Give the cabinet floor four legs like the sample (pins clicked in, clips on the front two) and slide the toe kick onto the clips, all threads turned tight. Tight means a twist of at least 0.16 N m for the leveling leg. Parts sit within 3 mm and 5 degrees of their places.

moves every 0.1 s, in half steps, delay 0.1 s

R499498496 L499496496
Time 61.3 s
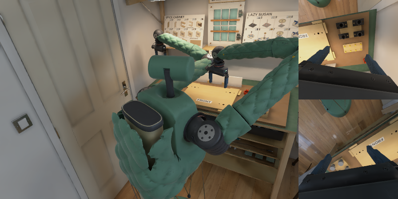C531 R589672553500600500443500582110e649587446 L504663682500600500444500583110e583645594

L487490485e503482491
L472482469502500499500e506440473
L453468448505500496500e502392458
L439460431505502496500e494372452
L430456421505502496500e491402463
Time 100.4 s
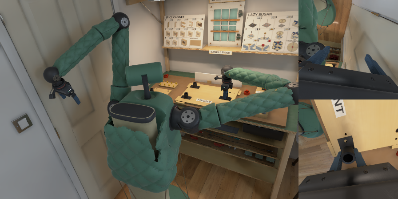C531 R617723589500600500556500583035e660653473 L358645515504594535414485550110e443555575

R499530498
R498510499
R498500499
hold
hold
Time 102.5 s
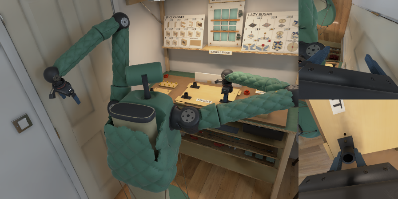C531 R617730589500600500556500583035e661657474 L358645515504594534414485550110e443555575

R480516510
R489516504
R494516500
R498514499
R498512499
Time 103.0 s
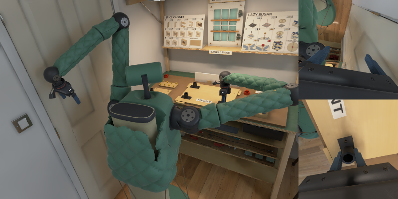C531 R615734591500600500556500583035e661657477 L358645515504594534414485550110e443555575

R498512499
hold
hold
hold
R498500499500500500511
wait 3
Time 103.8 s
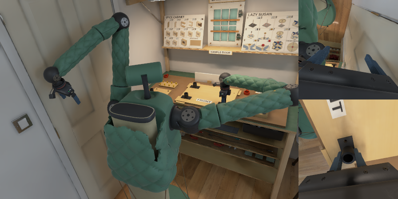C531 R615737591500600500556500583035e662658477 L358645515504594534414485550110e443555575

hold
hold
hold
hold
R496482499
R496458499e498484499
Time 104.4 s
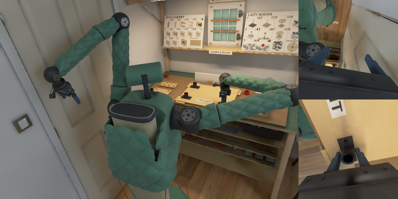C531 R615737591500600500556500583046e662658477 L358645515504594534414485550110e443555575

R487438506500500500506e495474506
R470430518e494468527
R445444532e493464552
R420466545e489456581
R406490554e485460601
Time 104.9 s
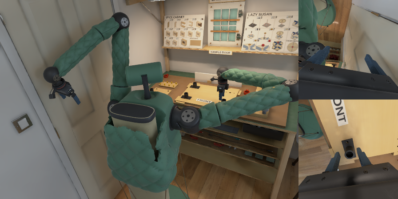C531 R607724596500600500556500583052e660649486 L358645515504594534414485550110e443555575

R399496558e480462613
R401496558e476470612
R400496556e469468612
R400498556e465472611
R402496555e461474610
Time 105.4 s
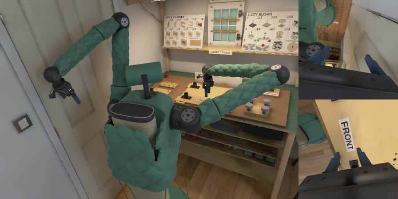C531 R584723610500600500556500583052e654641509 L358645516504594534414485550110e443555575

R401496558e458480609
R401496558e452484609
R402498555e447486606
R402496555e445486601
R402496555e441490600
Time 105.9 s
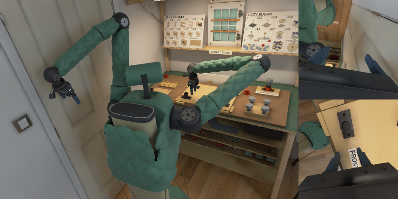C531 R559723625500600500556500583052e642635537 L358645515504594534414485550110e444555574

R400496556e434494600
R400498556e431496596
R401498558e430500593
R402496557e427502589
R404498555e425504584
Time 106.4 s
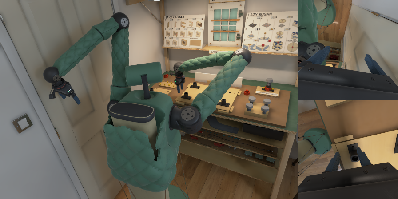C531 R533723640500600500556500583052e625632562 L358645515504594534414485550110e444555574

R404496555e422508580
R404496555e421510577
R402496557e416512574
R404496556e415514570
R404498555e414516566
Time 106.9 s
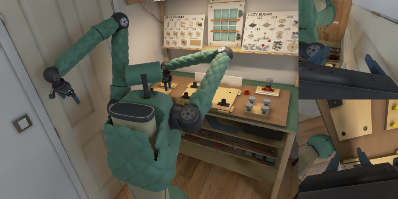C531 R508723655500600500556500583052e604632582 L358645516504594534414485550110e443555574

R406498554
R406498554
R411496550
R420498545
R436504536
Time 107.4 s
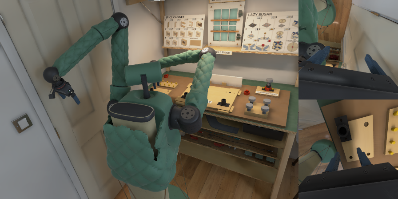C531 R481723671500600499556500583052e578636599 L358645516504594534414485550110e444555574

R454508527
R471510515
R489508504e480510510
R498504499
hold
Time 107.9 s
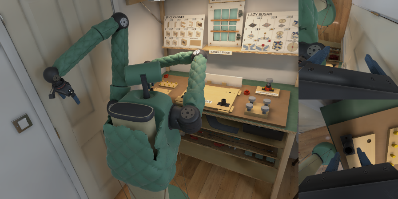C531 R472726677500600500556500583052e570639603 L358645516504594534414485550110e444555574

hold
hold
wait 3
R505496494
hold
hold
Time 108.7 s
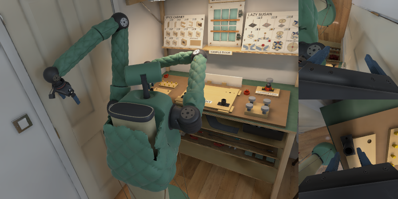C531 R472726676500600500556500583052e570639603 L358645516504594534414485550110e444555574

hold
R501516498
R501536498
R501546498
R500538500
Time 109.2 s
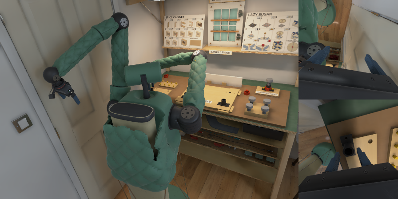C531 R473731676500600500556500583052e570642604 L358645516504594534414485550110e444555574

R501528498
R501518496
R501508496
hold
hold
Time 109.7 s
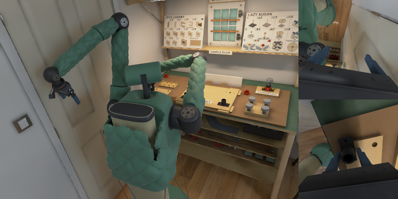C531 R473737676500600500556500583052e570644605 L358645516504594534414485550110e444555574

R501496498500498500460
R501496498500498500460
R501498498500500500460
R501498498502500499460
R501498498502500499490
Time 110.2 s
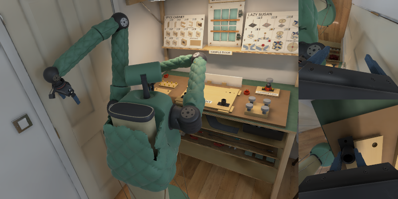C531 R473737676500600500555500583035e570645605 L358645516504594534414485550110e444555574

R499498498500500500490
R499498498500500500490
hold
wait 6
R503474497
R509454495
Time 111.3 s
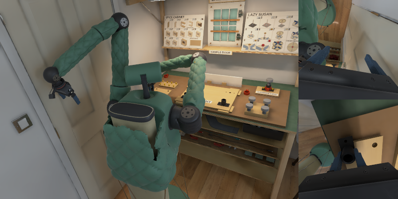C531 R473737676500600500555500584035e570644605 L358645516504594534414485550110e444555574

R542450487
R578466476e565480467
R608478471e588486459
R613492467e589496456
R613498467e587502455
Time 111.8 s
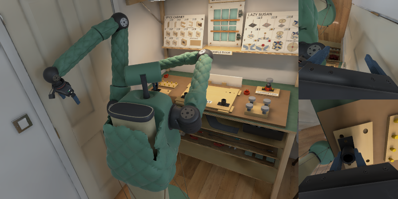C531 R487729673500600501555499584035e583638598 L358645516504594534414485550110e444555574

R612498468e585502451
R612496470e586502446
R612498468e582506446
R616496469e582508441
R613496467e578510441
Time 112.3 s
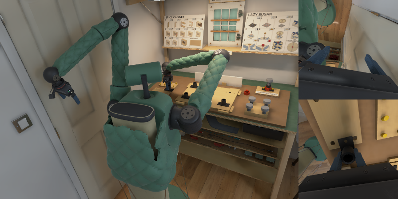C531 R519729664500600501555499584035e610637580 L358645516504594534414485550110e443555574

R613498467e575512437
R616498469e572512434
R614498469e567512433
R614496469e565512432
R613496467e562516431
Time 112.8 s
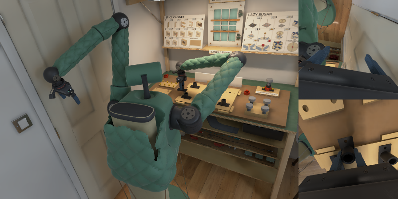C531 R545729657500600500555500584035e625638566 L358645516504594534414485550110e443555574

R612496468e558516430
R614498469e554520431
R616496469e550518430
R610498470e545518434
R612496470500500500500e541520435
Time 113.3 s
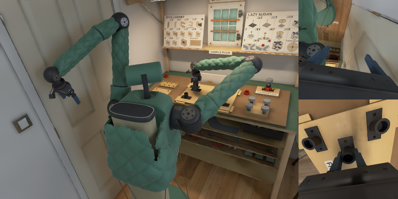C531 R575729649500600500555500584035e640642546 L358645515504594534414485550110e443555574

R612498470e538520434
R610498469e533520438
R610496469e530518441
R612496470e528520441
R610496470e523518447
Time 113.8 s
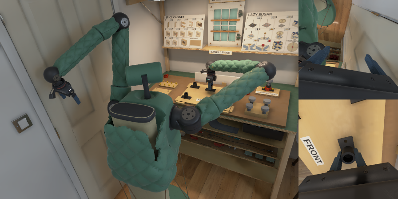C531 R605729641499600500555500584035e651646527 L358645515504594534414485550110e443555574

R610498470
R606496472
R602496471
R589496475e511512467
R571496480
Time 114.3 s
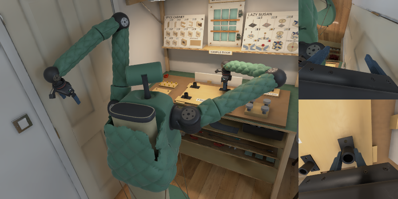C531 R634729634499600500555500584035e657651512 L358645515504594534414485550110e443555574

R548496487
R529498491
R511498495
R501496498
hold
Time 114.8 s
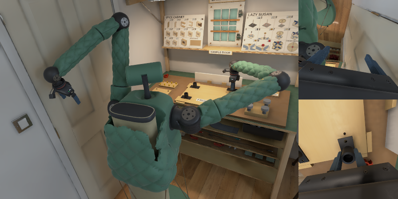C531 R646729631500600500555500584035e658652507 L358645515504594534414485550110e443555574

hold
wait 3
R494496502
R492496502
hold
hold
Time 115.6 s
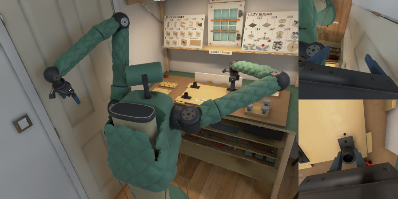C531 R645729631500600500555500584035e658652507 L358645515504594534414485550110e443555574

hold
R487504506
R476512511
R478516511
R487516506
R494516500
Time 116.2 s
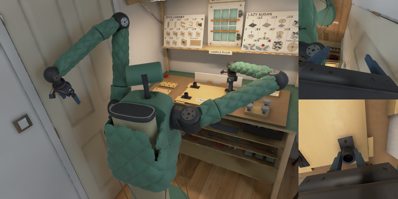C531 R642732633500600500555500584035e657653510 L358645515504594534414485550110e443555574

R498516499
R498512499
R498512499
hold
R498500499
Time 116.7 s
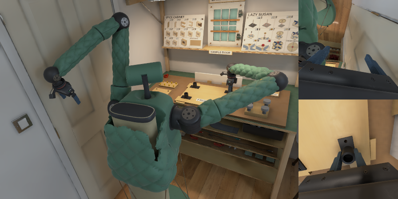C531 R642737633500600500555500584035e658654511 L358645515504594534414485550110e443555574

hold
hold
R498496499
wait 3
R498496499500500500511
hold
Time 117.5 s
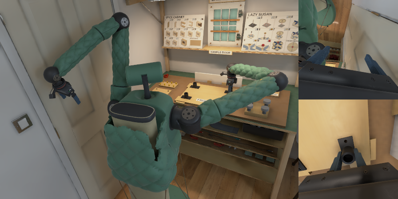C531 R642737633500600500555500584035e658655510 L358645515504594534414485550110e443555574

hold
hold
R498488499
R496466501
R489444505
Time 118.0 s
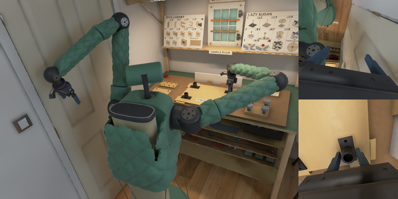C531 R642734633499600500555500584046e658654510 L358645515504594534414485550110e443555574

R470430518
R445438533e482470543
R420462552e475474568
R406488562499500498482e471486584
R400496564e467488590
